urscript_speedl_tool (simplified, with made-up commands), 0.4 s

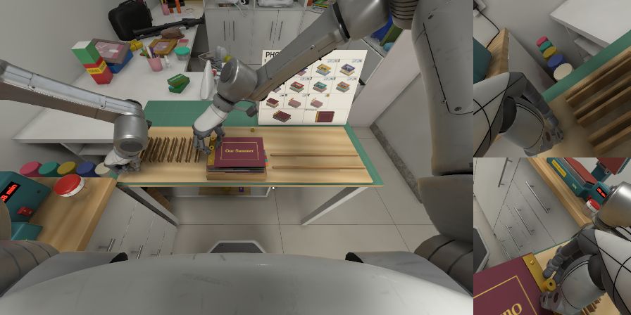R -84 424 339, 0 100 2, -87 1 -50, 20, tips 16 33 134, 26 68 135, 7 69 135, -10 43 71. L -386 513 305, 0 100 1, 100 0 0, 0, tips 17 -41 133, 18 -61 134, 7 -47 79, -11 -44 69. Base. Head 0 55. Camera 537, 0 82 57, 100 0 0

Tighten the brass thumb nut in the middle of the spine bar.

right: speedl(in_tool([-0.004, 0.000, 0.001, -0.01, -0.01, -2.09]), a=5)
right: rq_move(206)
right: set_thumb([0.000, 0.000, 0.000])
right: set_index([0.000, 0.000, 0.000])
right: set_middle([0.000, 0.000, 0.000])
right: set_ring([0.000, 0.000, 0.000])
left: speedl(in_tool([0.002, 0.000, -0.002, 0.00, 0.00, 0.00]), a=5)
left: rq_move(247)
left: set_thumb([0.000, 0.000, 0.000])
left: set_index([0.000, 0.000, 0.000])
left: set_middle([0.000, 0.000, 0.000])
left: set_ring([0.000, 0.000, 0.000])
set_base([0.000, 0.000, 0.000])
set_head([0.00, 0.00])
